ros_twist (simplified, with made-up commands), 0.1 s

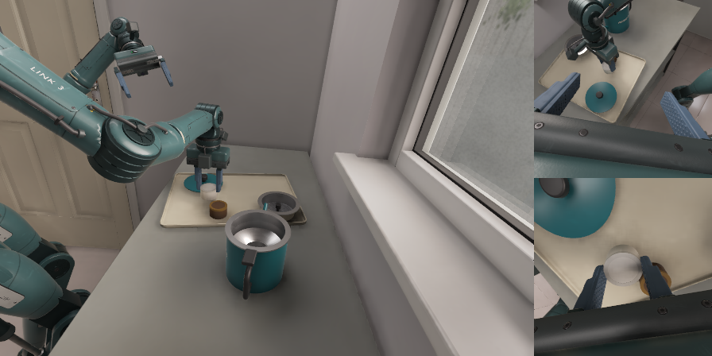R 496 -228 803, 0 0 -100, 63 -78 0, 47. L 446 -10 1048, -6 -77 -64, -91 30 -27, 110. Base. Camera 102 -804 1200, 66 59 -46, 70 -71 9

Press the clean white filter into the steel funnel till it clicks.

right_twist: {linear: {x: 0.011, y: -0.057, z: 0.195}, angular: {x: 0.00, y: -0.01, z: -0.50}}
right_gripper: {position: 0.037}
left_twist: {linear: {x: 0.000, y: 0.000, z: 0.000}, angular: {x: 0.00, y: 0.00, z: 0.00}}
left_gripper: {position: 0.110}
cmd_vel: {linear: {x: 0.000, y: 0.000}, angular: {z: 0.00}}
